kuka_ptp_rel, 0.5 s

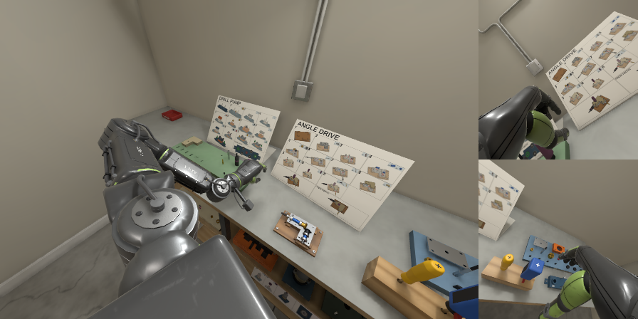R joints 91 51 -64 120 -110 98 -118, 457 -191 314, 0 0 -100, 100 0 0, 96, tips 15 -12 123, 21 106 124, 4 106 125, -13 107 122, -28 104 102. L joints 78 95 -124 132 -45 -57 121, 410 400 123, 67 15 -73, -73 -10 -68, 16, tips 15 -25 125, 15 -68 126, 7 -44 74, -10 -40 66, -21 -39 59. Torso joints 458. Base. Head 55 40. Camera 71 71 597, 44 63 -64, 82 -57 0

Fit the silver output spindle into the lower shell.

L: PTP_REL {A1 -5.09, A2 2.54, A3 -0.46, A4 -18.56, A5 -35.69, A6 -1.96, A7 1.60}
